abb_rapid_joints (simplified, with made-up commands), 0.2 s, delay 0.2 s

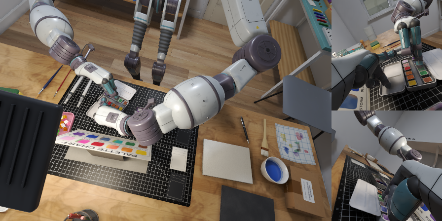R joints 45 45 -40 115 83 -30 -41, 599 -20 36, 24 52 -82, 35 74 57, 0, tips 30 54 100, 26 60 154, 9 55 93. L joints 94 34 -84 81 119 -55 -60, 708 -1 21, -18 -20 -96, 0 98 -21, 0, tips 83 -107 103, 25 -64 155, 8 -55 93. Torso joints 421. Base. Camera 948 177 654, -49 5 -87, -21 96 17
T_ROB_R: MoveAbsJ [44.8,44.8,-40.5,115.4,83.2,-29.7,-40.7], v10, fine, tool0;
T_ROB_R: g_MoveTo 0.0;
T_ROB_R: Set_thumb [29.6,54.5,99.8];
T_ROB_R: Set_index [25.9,60.3,153.9];
T_ROB_R: Set_middle [8.8,54.5,92.8];
T_ROB_L: MoveAbsJ [94.1,34.5,-84.3,81.5,119.4,-54.9,-60.1], v10, fine, tool0;
T_ROB_L: g_MoveTo 0.0;
T_ROB_L: Set_thumb [82.9,-107.0,103.0];
T_ROB_L: Set_index [25.4,-64.0,154.9];
T_ROB_L: Set_middle [8.1,-54.5,92.8];
Set_torso [421.0];
Set_base [0.0,0.0,0.0];

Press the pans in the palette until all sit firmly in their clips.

T_ROB_R: MoveAbsJ [45.7,42.8,-41.5,114.6,80.2,-29.9,-38.7], v40, fine, tool0;
T_ROB_R: Set_thumb [29.8,54.7,99.3];
T_ROB_R: Set_index [25.5,59.4,153.6];
T_ROB_L: MoveAbsJ [93.5,34.2,-84.2,80.9,119.3,-54.9,-60.7], v20, fine, tool0;
T_ROB_L: Set_thumb [32.4,-51.0,94.9];
T_ROB_L: Set_index [24.3,-66.4,154.9];
T_ROB_L: Set_middle [8.1,-54.5,92.7];
Set_base [0.0,-0.2,0.0];
